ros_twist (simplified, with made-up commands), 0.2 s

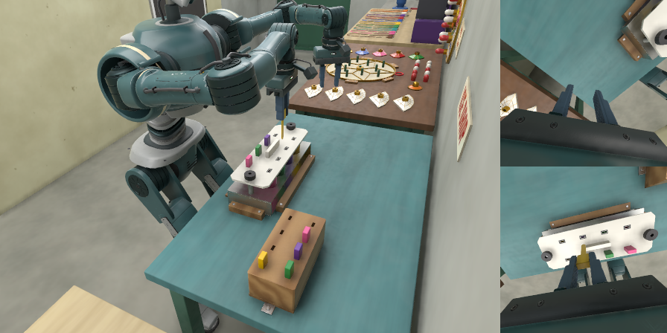R 330 28 208, -1 0 -100, -1 -100 0, 21. L 384 330 194, 0 1 -100, -88 -47 0, 38. Base. Camera 645 -785 627, -38 73 -57, 90 43 -5

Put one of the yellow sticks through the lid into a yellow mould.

right_twist: {linear: {x: -0.119, y: 0.174, z: -0.001}, angular: {x: 0.00, y: 0.01, z: -0.02}}
right_gripper: {position: 0.017}
left_twist: {linear: {x: 0.000, y: 0.000, z: 0.000}, angular: {x: 0.00, y: 0.00, z: 0.00}}
left_gripper: {position: 0.038}
cmd_vel: {linear: {x: 0.000, y: 0.000}, angular: {z: 0.00}}
